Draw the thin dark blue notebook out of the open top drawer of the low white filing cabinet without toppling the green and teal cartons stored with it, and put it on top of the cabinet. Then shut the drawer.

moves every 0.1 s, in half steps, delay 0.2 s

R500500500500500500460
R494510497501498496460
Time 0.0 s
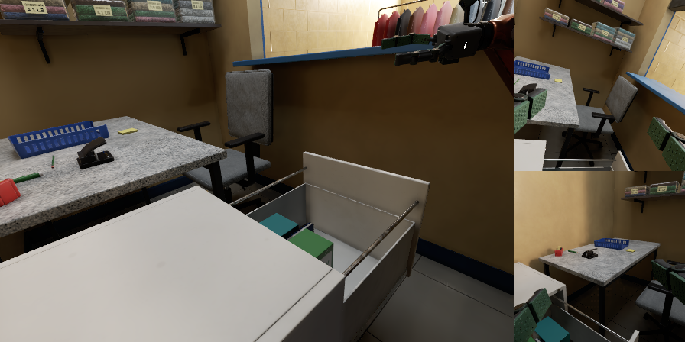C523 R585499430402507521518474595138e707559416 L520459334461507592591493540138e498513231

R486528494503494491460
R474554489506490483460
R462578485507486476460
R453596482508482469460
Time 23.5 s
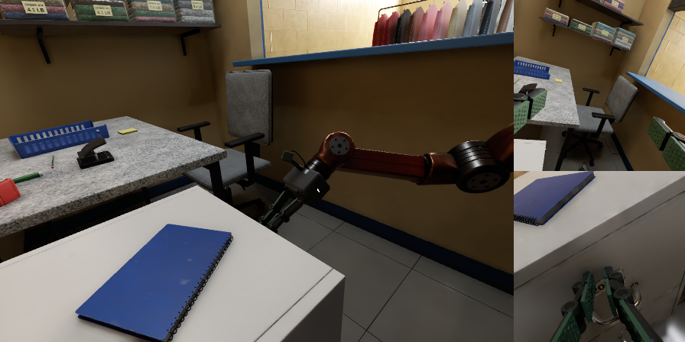C523 R494589370427556461459510591016e628568392 L520459334461507592591493540138e498513231

R500500500
hold
hold
hold
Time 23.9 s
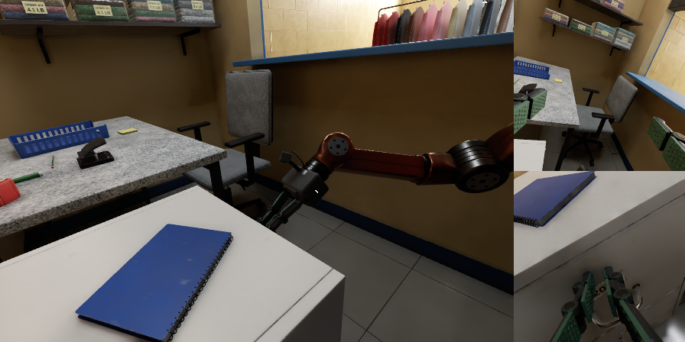C523 R494589369427556461459510591016e627568392 L520459334461507592591493540138e498513231

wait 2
R513494510500500500540
R527490521500500500540
R546480539500500500540
R560470550499500499540
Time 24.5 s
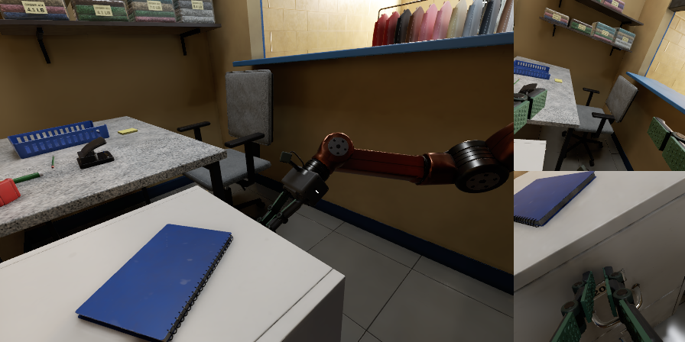C523 R494588369427556461459510591017e628568392 L520459334461507592591493540138e498513231

R567456557499500499540
R570446557500500500540e553502541
R567440552500500500540
R558440543500498500540
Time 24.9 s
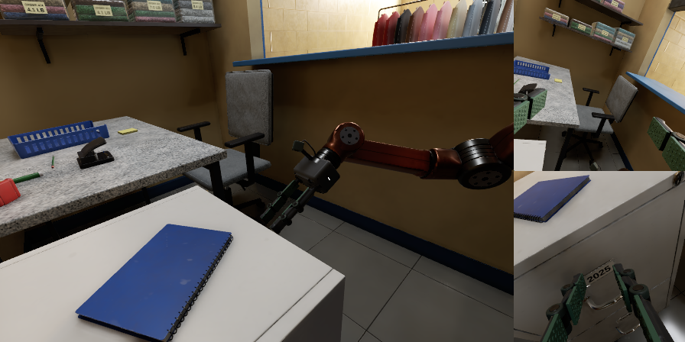C523 R505582379427556461460510591053e638569401 L520459334461507592591493540138e498513231

R544448532500498500540
R528462522500498500540
R516478513497500500540
R507490504499500499540
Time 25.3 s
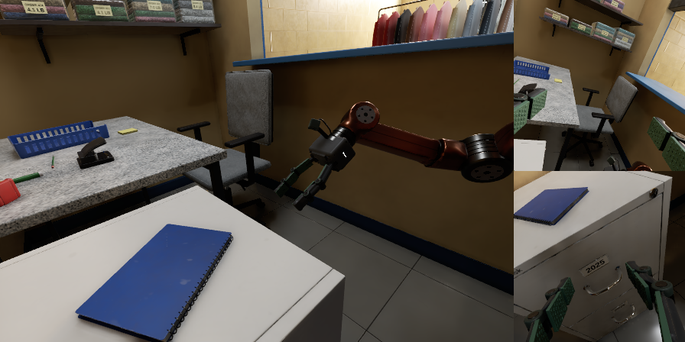C523 R515573386427556461459510591089e644568406 L520459334461507592591493540138e498513231

R501498501500500500536
hold
R500500500
hold
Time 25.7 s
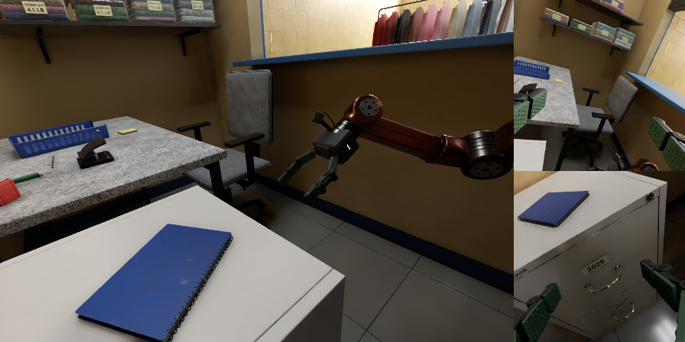C523 R516571387427556461459510591124e645568407 L520459334461507592591493540138e498513231

hold
hold
hold
hold
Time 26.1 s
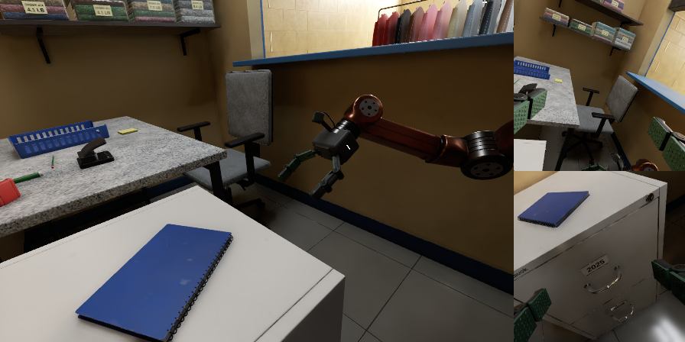C523 R516571387427556461459510591138e645568407 L520459334461507592591493540138e498513231

hold
hold
hold
hold
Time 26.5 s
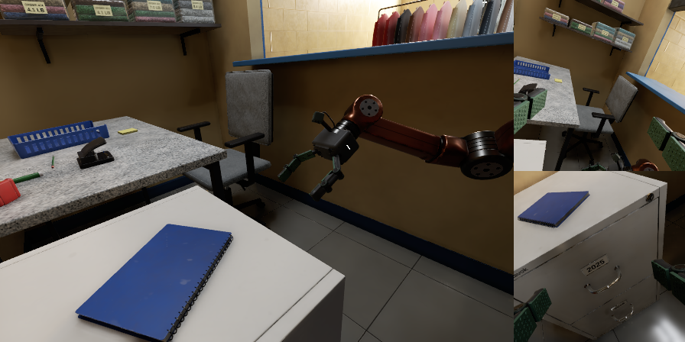C523 R516571387427556461459510591138e645568407 L520459334461507592591493540138e498513231

hold
hold
hold
hold
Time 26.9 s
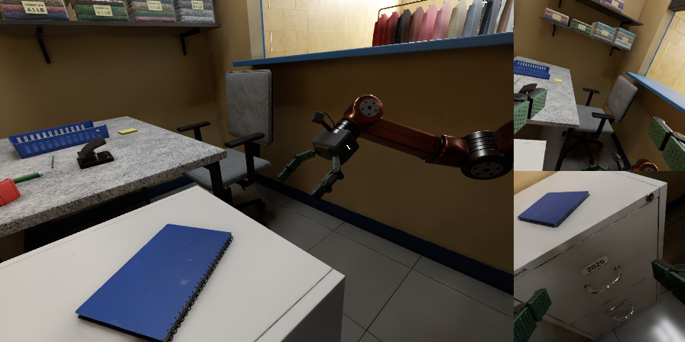C523 R516571387427556461459510591138e645568407 L520459334461507592591493540138e498513231

done
